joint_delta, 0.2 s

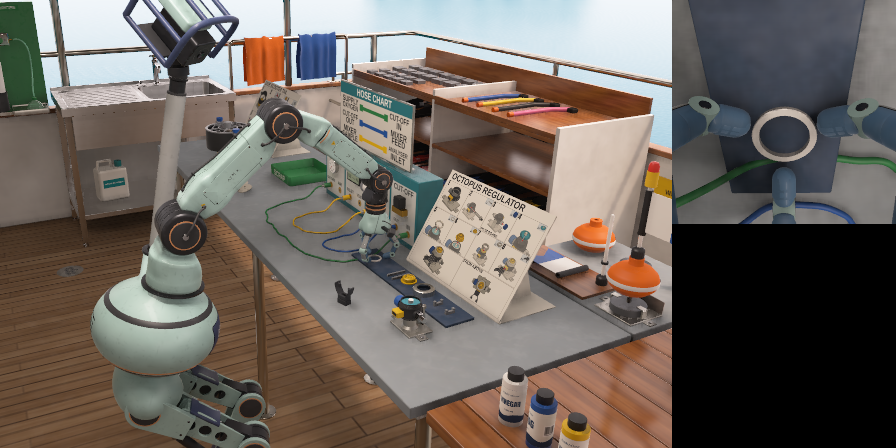R joints -12 30 90 -3 50 -153, 511 115 12, 0 0 -100, -97 23 0, 50, tips 0 -33 134, 29 16 134, -29 17 134. Torso joints 154. Base. Camera 50 -1683 883, 17 91 -38, 98 -19 0

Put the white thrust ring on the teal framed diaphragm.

R500503502499493500499i500500500m500500500
